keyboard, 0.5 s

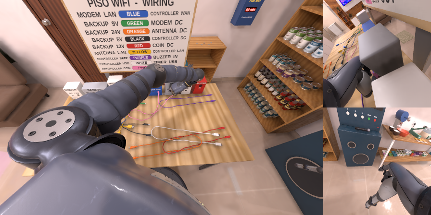R 572 458 31, 16 94 30, 88 0 -47, 72, tips 15 -12 123, 15 106 124, 6 43 74, -10 40 66, -21 39 60. L 101 585 555, -1 99 17, 100 0 8, 0, tips 7 -38 104, 20 -53 108, 7 -45 62, -11 -43 56, -22 -42 51. Base. Head 33 54. Camera 621, 0 81 58, 100 0 0

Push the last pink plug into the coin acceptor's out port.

R> x1 L> a1 w1 thumb 1 0 0
